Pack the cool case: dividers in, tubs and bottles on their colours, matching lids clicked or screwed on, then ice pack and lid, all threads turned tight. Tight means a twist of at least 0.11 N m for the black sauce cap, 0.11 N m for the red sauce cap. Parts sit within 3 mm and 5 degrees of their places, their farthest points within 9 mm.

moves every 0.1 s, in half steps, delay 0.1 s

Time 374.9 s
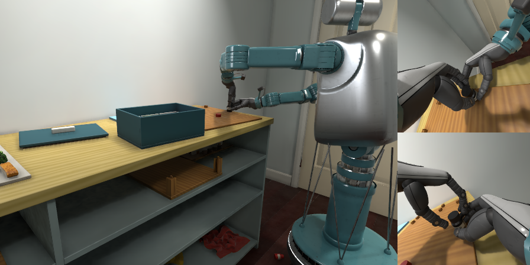C516 R545562595412537471469500595024t515527624i524567626m506567625e664540605 L544554594499600500473500404035t516478624i524428625m507428625e536497500

Rt501511497 L500500500500414500500t500491498i499504499m500503499
Rt501509498i499494499m500496499 L496498503502424500500t500498500i500501500m500501500
Rm500497499 L497498505502456502500t500491498i499504499m500504499
Lt500502501i500499501m500499501
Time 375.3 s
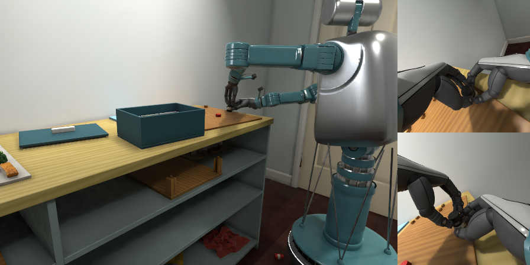C516 R545562595412537471469500595024t515527624i524567626m506566625e664541606 L544554594500600499530499405029t516474623i524430625m507429624e536496501

Rt501507499i500495499 Lt500504501m500500501
Rt500506499m500498499 Lt500505501m500499501
Rt500505499i500496499 L500500500t500500501i500502500m500501500
Rt500504499i499497499m500499499 Lt500495500i500505500m500505500
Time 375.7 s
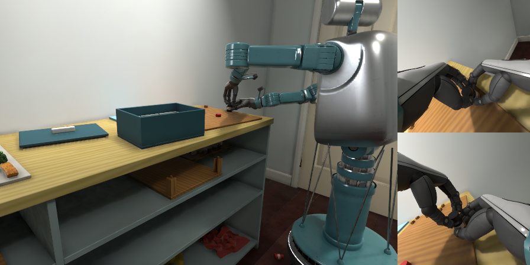C516 R545562595412537472469500595025t515527624i524567626m506567625e664541606 L544554594499600500542500409031t515476624i523430626m507430625e536496502

Rt500503499m500499500 L500502500500500498500m500505500
Rt501504499 Li500501499m500501499
Rt501507499i500495499m500497500 L500502500500502500500t501487496i500505498m500504498
Rt501511497i499493498m500495498 L500502498500528500500t502474490i499511496m499510495e500494490
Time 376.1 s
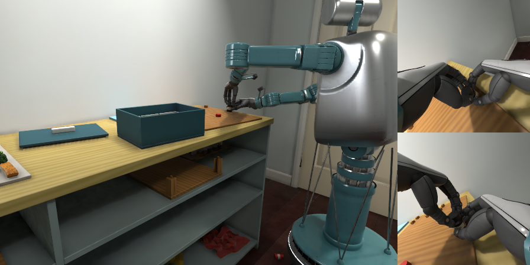C516 R545562595412537471469500595025t515527624i523567626m506567626e664541606 L544554594500600500542500409024t515473625i523435625m507434625e536496502

L500502498500560500500t504465484i498517494m499516493
Rt500508498i499494499m500497499 L500500500500568500500
Ri500494499 L500502502500544500500t502468486i497519494
Rt500511497i500493498m500497499
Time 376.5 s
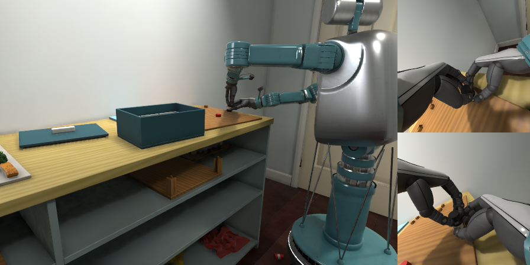C516 R545562595411537472470500595023t516528624i523567626m506565625e664540605 L544555594500600499511499401018t518468623i524435625m506436624e536495499

Rt500510498m500498499
Rt500509498i499494498 Lt501469487i497517494m500513495
L500500500500502500500t500473489i498515495m500511496
L500502500500524500500t499475490i498514495m500510496
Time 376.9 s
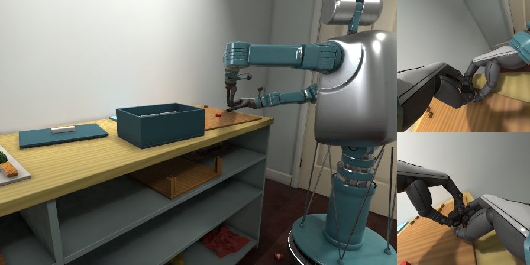C516 R545562595411537472470500595023t516528624i524567625m507565625e664540605 L544554594500600500504500400018t517469624i524436625m506436624e536496499

L500502500500554500500t499477491i498513495m500509496
Rt500509498i499493499 L502502500500568500500t499478492i498512496m500509497
L502502502502550500500
Rt501506498i500495499 Lt500475491i498512496
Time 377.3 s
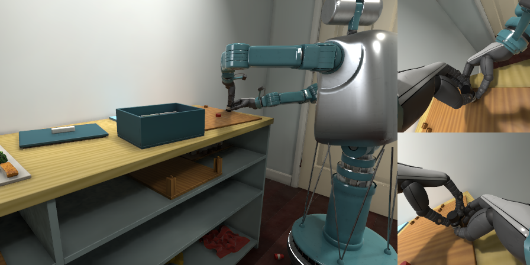C516 R546562595411537472470500595021t515530624i523567625m507565624e664540605 L543554594499600499480499402019t516469624i523436625m506436624e536497500

Rt501504499i500496499 L504502501500506498500m500509496
Rt501502499m500500501 Lt500474490i498513496m500510496
Rt501501500i500497500 Lt500473489
L504502501500516500500t500472489i499514495
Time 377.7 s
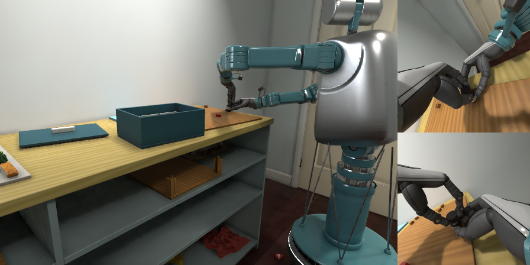C516 R546562595411537472470500595019t515531623i523566625m506565625e664540606 L543554594500600500465500406019t516470624i523436625m506436624e536498501

Rt501501500 L504502501500546500500
Rt501500500i500497499m500500499 L502502502500556500500t501473489
L505500503500536498500
Rt500499500m500501500 Lt501474490i498512496
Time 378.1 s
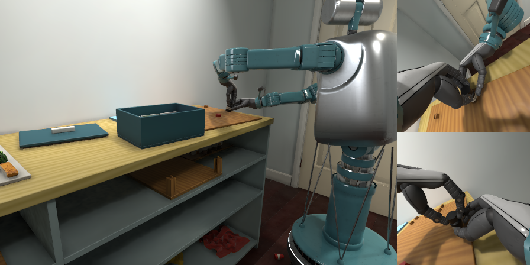C516 R546562595411537472470500595022t515529624i524567626m506566625e664540605 L543554594499600500443500418018t515470624i524437625m506436624e536500505

Rt500502499i500496499m500499500
Rt500506499i499494499m500498500
Rt501511497i499492498m500495498 L504502501500504500500t501475491m500509496
Rt501514496i499490498m500494498 L504502501500526500500
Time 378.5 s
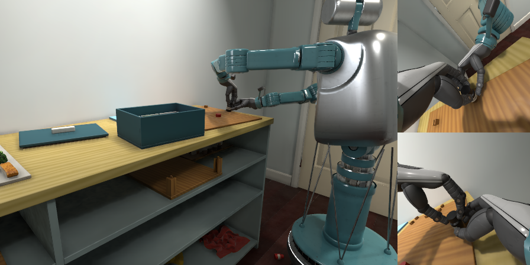C516 R546562595411537472470500595022t515529624i524567625m506566625e664540605 L543554594500600500439500421019t515470624i524437625m506436624e537501507

Rt501512497i499491498 L502502502500552500500
Rt501511497i499493498m500495498 L502502502500568498500
Rt502508498i499494499m500497499 L505500503500570498500e521502570
Rt502505499i500496499m500499500 L509500503500548498500
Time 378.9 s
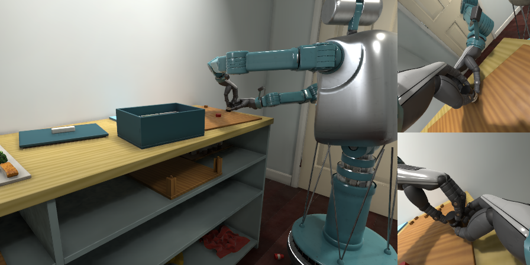C516 R546562595411537472470500595019t515531623i523565625m507564624e664540606 L543554594499600500419499442019t517470624i524436625m507436624e538502514

R495498495500498500500t502503500i500497500
Rt501502500i500498500m500501501 Lt499475491m499508497
Rt501502500
R495498495t502501500i500498500
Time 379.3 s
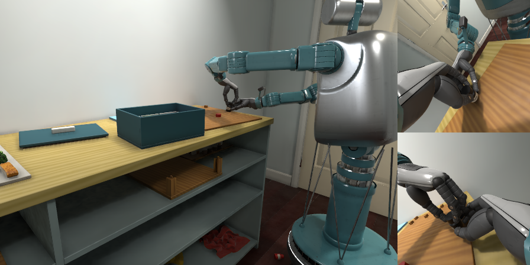C516 R546562595411537472470500595020t515530624i524566625m507565625e664541606 L543554594499600500408500460019t516470624i524437625m506436624e540502521

Rt502500500m500501500 L507502503500516498500t499476492
Rt501500500i500498499 L504502501500544498500i497511496
Rt501500500m500501500 L504500501500552498500t502477492
L506500501500534500500t502478492
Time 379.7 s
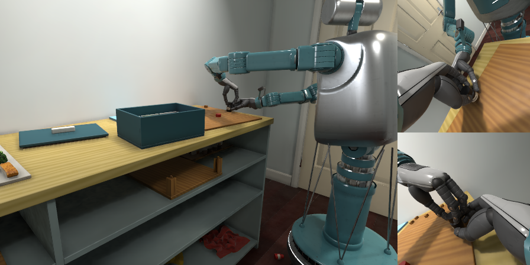C516 R546562595412537472470500595023t515528624i524567626m507566625e664540606 L543554594500600500406500467019t514470624i524437625m506436625e542502525

Rt501503499i500497499 L504500501500512500500
Rt501507498i499495499m500497499 Lt503476492i499511496
Rt502512498i499493499m500495499 Lt503475491i499512496m500510496
Rt502516496i499490498m499493498 Lt502480493i499510496m500508496
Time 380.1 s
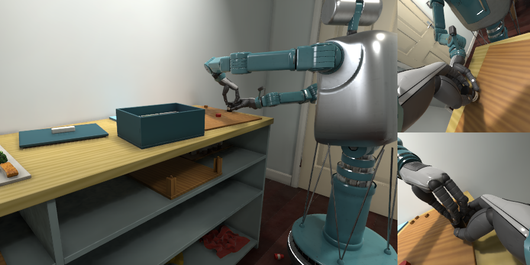C516 R546562595412537472470500595024t515527624i524567625m507567625e664540606 L543555594500600501401500487019t514470624i523437625m506436625e544502530

Rt502518495i499489498m499493498 L504498501t500492498i499504499m500503499
Rt502514496i499491498m500495498 L504498501500496500500t499500500i499499500m500499500
Rt502510497i499493498m500497499 L502498502500468500500t500501500i499498500
Rt502507498i499495498m500498499 L502500500498432500500t500501500i500498500m500498500e469496426
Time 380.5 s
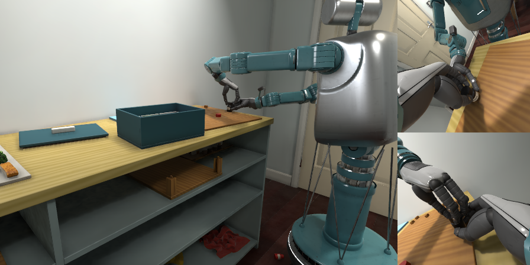C516 R546562595412537472470500595023t515528624i524567626m506566625e664540606 L544554594500600500401500486020t514471624i524436625m506436625e544502529

Rt501505499i500495499m500499500 L500500498500412500500t500501500i500498500m500497500
Rt501505499 L500500498500408500500t500504500i500495500m500494500
Rt502509498i499494498m500498499 L500500498500408498500t501505500i500494500
Rt502508498i499494498 L500500500502408498500t501505500i500496501e485478427
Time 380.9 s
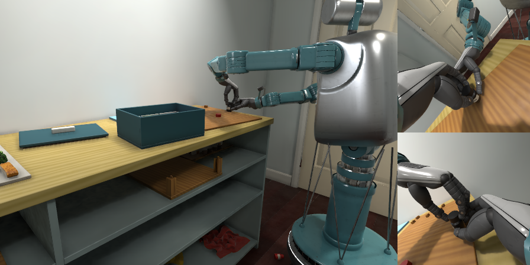C516 R545562595412537471469500595024t515527624i524567626m506566625e664540605 L544554594499600499424499435028t514475624i523433625m506432625e538501513

Rt502506499i499495499 L500498500502412500500t501502500m501498501
Rt501508498i499494499 L502500500502414500500t501499500i501500500m501499501
Rt501512497i499492498m500497499 L502500500502416500500t501496500i500501500
Rt501511497 L502500500500418498500t500499500i500501500m500501500e500498490
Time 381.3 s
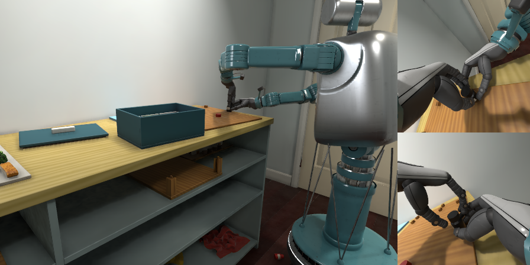C516 R545562595412537471469500595024t516527624i524567626m506565625e664540606 L544554594499600499477499403035t515478624i523429626m507428625e536497500

Ri499493498 L500498502502434498500t500496500i500502500m500503500
Rt502510498 L498500502502464500500t500501500i500501500m500501500
Rt502509498 Lt500501500
hold
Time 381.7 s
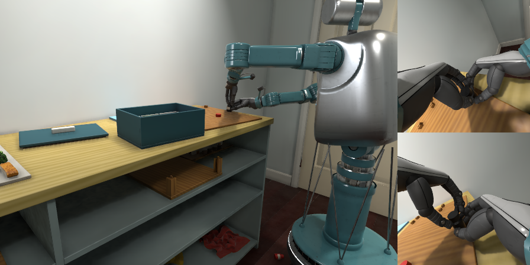C516 R545562595412537471469500595023t515528624i524567625m507565625e664540605 L544554594500600500521500402030t515475624i524430625m507430625e536497499

Rm500498500 L500500500
Lt500498500i500502500m500503500
Rt501509498 Lt500496500i500505500m500505500
Rt501508499i499494499 L500502500t500496500m500505500
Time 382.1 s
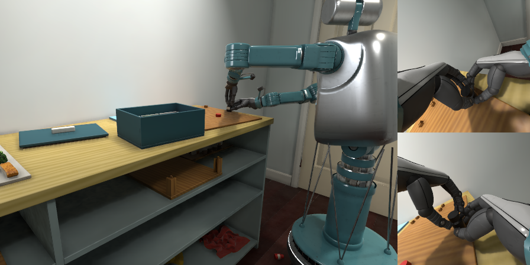C516 R545562595412537471469500595023t516528624i524567625m507565625e664540605 L544554594500600500522500402031t515476624i524431625m507430625e536497499

Rt501507499i500495499 Lt500499500i500501500m500501500
Rt501506499m500499500 L500502500500502500500t501491498i500505499m499505498
Rt501505499i500496499 L500502500498530500500t502479494i499510497m499510496
Rt501504499m499500500 L500502500498560500500t502482495e500494500
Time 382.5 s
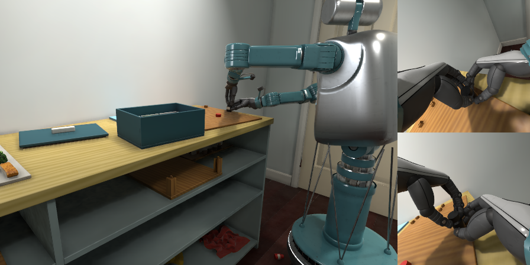C516 R545562595412537472469500595024t515527624i524567626m507565625e664540605 L544554594500600500521500402024t515473624i524434625m507434625e536497499

Rt501503499i499497499 L498500500502568500500t501481494i499509497m500510496
Rt501502499m500501500 L500498502502542500500t501477492i498510497m500511496
Rm501500500 L500500502502516500500t501475490i498511496m500511495
Rt500504499m500499499 Lt501473489i498513496m500513495
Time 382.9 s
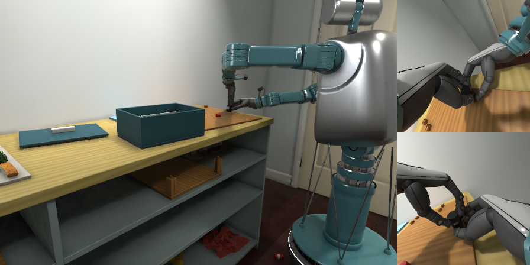C516 R545562595412537472470500595024t516527624i524567625m506566625e664540605 L544555594500600500484500401019t516470624i524437625m506436625e536497500

Rt500508499i500494499m500497499 Lt501471488i498514495m500514494
Rt500512497i499492498m500495498
Rt501513497i499491498m500494498 L502500500500516500500t500473489i498513495m499513494
Rt501510497i499492498m500496498 L502500500498540500500t500476491i498512496m499512495
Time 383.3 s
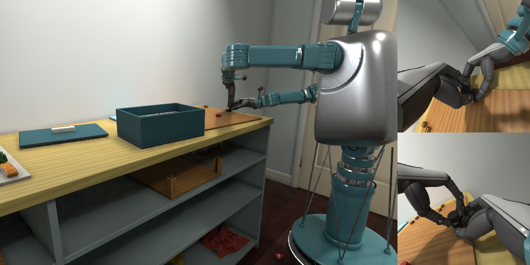C516 R545562595412537472470500595022t516529624i524567625m506565625e664540605 L544555594500600500482500402019t517470624i524437625m507436625e536497500

Rt501508498i499494499m500497499 L500500502498554500500t500477491i498511496m499511495
Rt500505499i499495499m500499500 L502500502500558500500t499478492i498510497m500510496
Rt500503499i500496499 L504500501502544500500t499478492
Rt500501500i500497500m500501501
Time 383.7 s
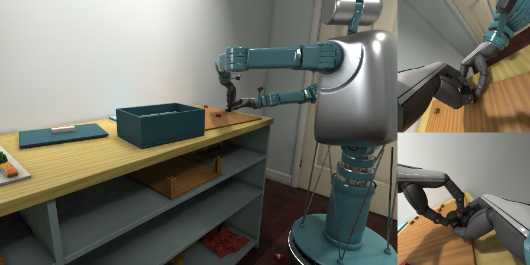C516 R546562595411537472470500595019t515530624i523566625m506564624e664540606 L543555594499600499451499413019t516470624i523437625m506436624e536499504

Rt501500500i500498500
Rt501500500m500501500
Rt501499500 L502500502t499479493
Ri500498499m500501500 L502500502500510498500
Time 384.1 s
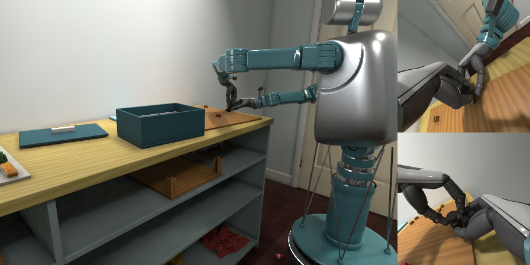C516 R546562595411537472470500595021t515529624i524567626m506565625e664540606 L544555594500600500444500417019t516470624i523437625m506436625e536500505

L502500502500538500500t499480493i499509496m500509496
Rt500501500i500497499 L502500502500554500500i499509497m500509497e509504545
Rt500505499i499495499m500497499 L503500504500538500500t499479493
Rt501510498i499492499m500495499 Lt500476492i499510497m500511496
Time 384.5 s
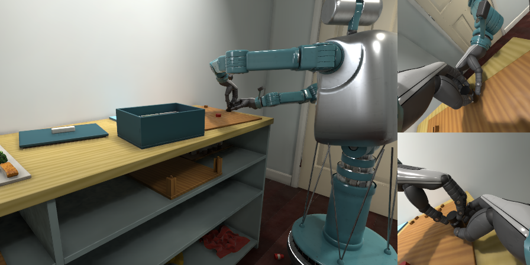C516 R546562595411537472470500595024t516528624i524567625m506566625e664540606 L544555594500600500431500428019t515471624i523437625m506436625e537501510

Rt501513497i499491498m500494498 Lt500476491i499511496m500511495
Rt500511497i499492498m500495498 Lt500477492
Rt500507499i500494499m500497499 L502500502500502500500t499478492i498509497
Rt500504499i500496499m500499500 L502500502500532500500
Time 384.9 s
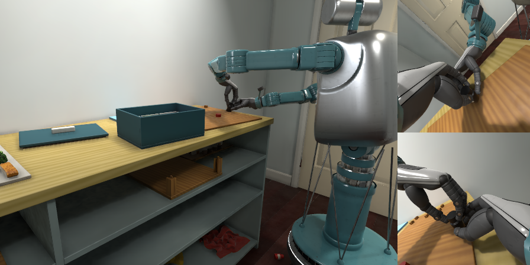C516 R546562595411537472470500595022t516529624i524566625m507565625e664540606 L543555594500600500424500436019t515471624i524438625m507436625e538501512

Rt500503499i500497499 L502500500500572500500
Rt500502499m499500500 L504500501500570498500
Rt500501500m500501500 L505500503500536498500
Rt500504499
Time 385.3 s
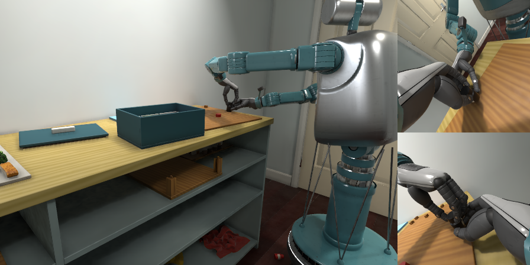C516 R546562595411537472470500595023t515527624i524567625m506565625e664540606 L543555594500600500406500466019t515471624i523437625m507436625e541502522

Rt500508498i499495499m500498499
Rt501511498i499493499m500496499
Rt501513497i499492498m500495498 Lt500485495i499506498m500507497
L502496500t500496499i500501499m500502499
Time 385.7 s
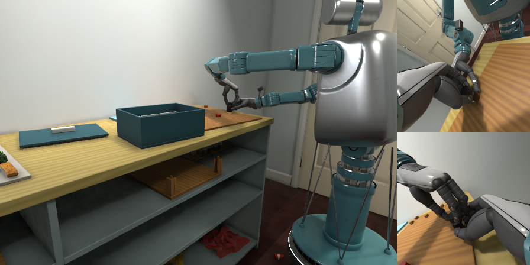C516 R546562595412537472470500595023t515528624i524567625m506566625e664540606 L543555594500600500405500469019t515471624i523437625m507436625e542503524

Rt501510497i499493498m500496499 L502496500500490500500t500501500i500499500m500499500
Rt501508498i499494499m500497500 L502498502500456500500t500501500i500498500m500498500e481492454
Rt501506499m500498500 L500500500498426500500t499501500i500498500m500498500
Ri500494499 L500500498500410500500t500501500i500497500m500497500
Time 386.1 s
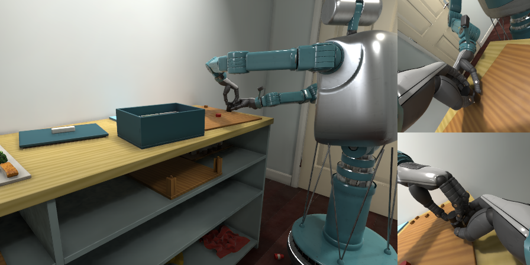C516 R545562595412537472469500595022t515529624i523567626m506565625e664540606 L544554594500600500413500451024t515474624i523435625m507435625e540502520

Rt501503499i500496499m500499500 L500500500500408500500t500504500i500494500m500494500
Rt501503499m500500499 L502500500502410500500t501505500i500495501
Rm500501500 L500498500502412500500e493472451
Rt500502499i499497499 L500500500502416498500t500501500i500498500m499497500
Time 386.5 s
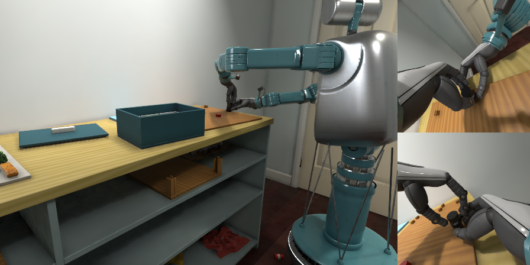C516 R545562595412537471469500595024t515527624i524567626m506565625e664540606 L544554594499600499460499408034t515478624i524430625m507430625e536499504

Rt501505499i499496499m500499500 L502500500500418498500t500498500i500501500m499500500
Rt501505499 L502500500500416498500t500495500i500502500m500502500e501506494
Rt501507499m500498499 L500498502502414500500t500499500i501500500m500500501
Rt501508499i500495499m500498499 L496498503502436502500t500495500i500502500m500502500
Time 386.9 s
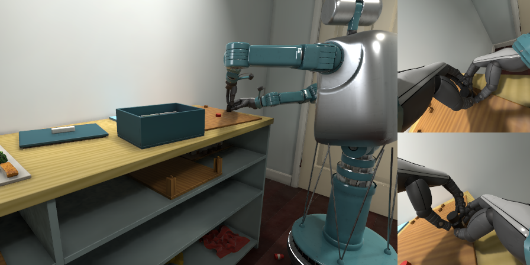C516 R545562595412537472469500595024t515527624i523566625m506565625e664540606 L544554594500600499519499402031t515476624i524430625m506429625e535496499

Rt501509498m500497499 L496498503502470502500t500501500i500499500m500501500
Rt501508498 Li500499500
Rt501506499i499495499m500499500 L500500500
Rt501504499i499496499
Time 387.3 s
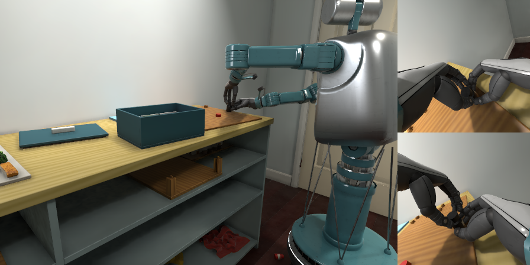C516 R545562595412537471469500595022t515528624i524567626m507565625e664540605 L544554594500600500539500408031t515476624i524430625m506430625e536497501

Rt501503499m499500500 Lt500496500i500504500m500504500
L500502500m500505500
Li500504500
Rt501504499m500499500 L500502500t500499500i499500500m500501500
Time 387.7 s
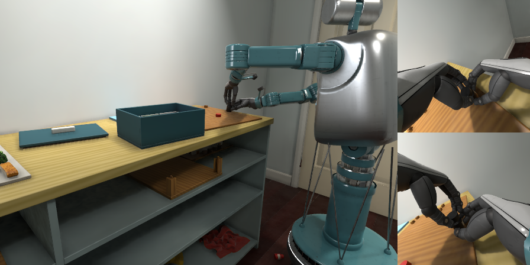C516 R545562595412537472469500595023t515527624i524567626m506565625e664540605 L544554594500600500539500408025t515474624i524434625m506434625e536497501

Rt501506499i499495499 L500502500498514500500t501487497i499505499m500506498
Rm501498500 L500504498498546498500t502475492i499511497m500511495
Rt501507499 L500502498500572498500t501481494i499508497m500509496e498492488
Rt501506499i500495499 L500500500502558500500t501481493i499507497m499511495
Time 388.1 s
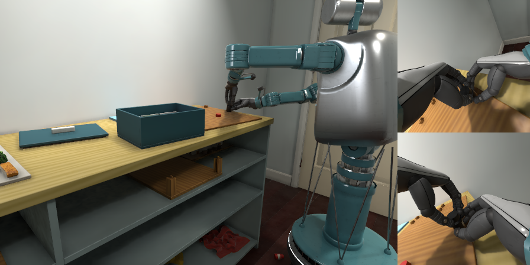C516 R545562595412537472469500595023t515528624i523567626m506565625e664540605 L544555594500600499525499403020t516470623i523437625m506435625e536497500

Rt501504499i500496499m500501500 L500500502502528502500t500479492i499508497m499512495
Rt501503499 Lt500476491i499510497m499513495
Rt501502499i500497499m500500499 L500500500500500500500t500473489i498512496m500515493
Rt501501500 Lt501470487i498513496m500517493
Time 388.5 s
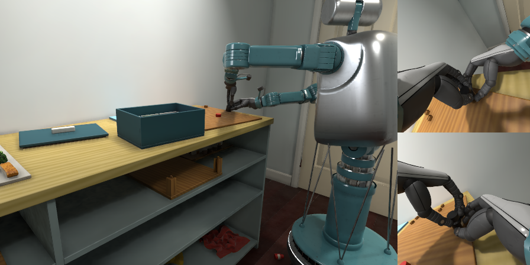C516 R545562595412537472470500595022t516529624i524567626m507565625e664540606 L544555594500600500499500400018t517469623i524438624m505435624e535496499

Rt501502500 L500500500500510500500
Rt501506499i499494499m500498500 L500500500500540500500t500470487
Rt501509498i499492499m500497500 L500500502500566500500t500472488i498511496m500516493
Rt500507498 L500500502500562500500t499474489i498510496m500515493
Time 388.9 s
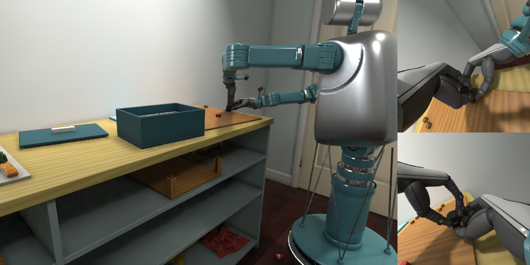C516 R545562595412537472470500595021t516529624i524567625m507564624e664540606 L544555594500600500488500401017t518469623i524439624m505435625e535497499

Rt500503499i500495499m500499500 L503500504502534498500t498476491i498509497m500514494
Rt500501500i500496499m500501500 Lt498477491i499508497m501513494
Rt500498501i500497499m500502501 Lt498478491
Rt500497501i500498499m500502500 Lt497478492
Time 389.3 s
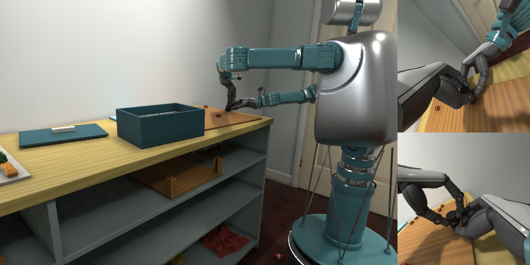C516 R546562595411537472470500595017t516532623i524566626m507563625e664540606 L543555594500600500461500408017t517469623i523439624m506436625e536499502

Rt500498500 Lt497478492i499507497m500512495
Rt500501500i500499500m500499500 Lm499511495
R499498496i500500501m500499500 Li499506498
Rt500500499i500501500m500501500
